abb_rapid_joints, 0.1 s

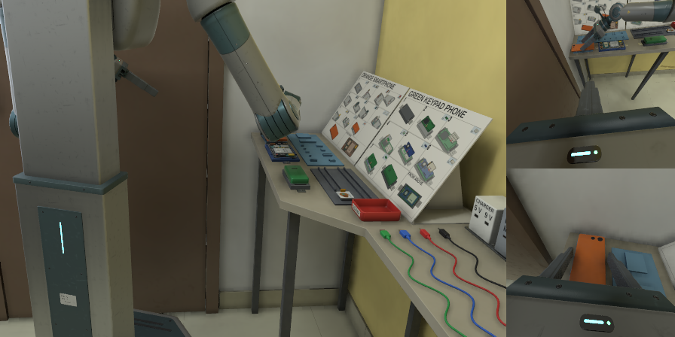R joints 3 32 -6 92 -129 39 -24, 656 -369 33, 76 29 -58, 36 -93 -1, 85. L joints -5 0 -4 137 46 -95 138, 429 28 189, 35 -74 -57, -90 -43 0, 0. Torso joints 915. Base. Camera -1044 -644 470, 93 19 -33, 22 -98 4
T_ROB_R: MoveAbsJ [2.9,31.6,-5.8,91.7,-128.7,39.5,-24.0], vmax, fine, tool0;
T_ROB_R: g_MoveTo 84.5;
T_ROB_L: MoveAbsJ [-5.4,-0.1,-3.7,136.5,45.7,-94.6,138.3], vmax, fine, tool0;
T_ROB_L: g_MoveTo 0.0;
Set_torso [915.1];
Set_base [0.0,0.0,0.0];

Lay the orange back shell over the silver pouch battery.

T_ROB_R: MoveAbsJ [2.9,31.6,-5.8,91.7,-128.6,39.5,-24.1], vmax, fine, tool0;
T_ROB_R: g_MoveTo 74.5;
Set_base [0.0,0.1,0.0];
